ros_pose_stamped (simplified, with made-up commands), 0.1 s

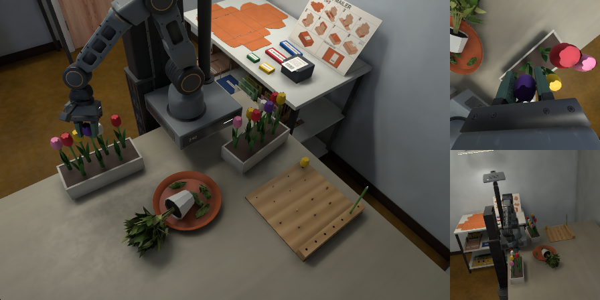R 73 -382 261, 31 -21 -93, -56 -83 0, 34. Base. Camera 895 -476 1058, -49 41 -77, 59 81 5
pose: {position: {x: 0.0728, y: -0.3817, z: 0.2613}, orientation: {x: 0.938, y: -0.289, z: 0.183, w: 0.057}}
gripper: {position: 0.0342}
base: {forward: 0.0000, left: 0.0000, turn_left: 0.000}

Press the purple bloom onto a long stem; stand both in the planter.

pose: {position: {x: 0.0728, y: -0.3817, z: 0.2522}, orientation: {x: 0.937, y: -0.293, z: 0.183, w: 0.058}}
gripper: {position: 0.0472}
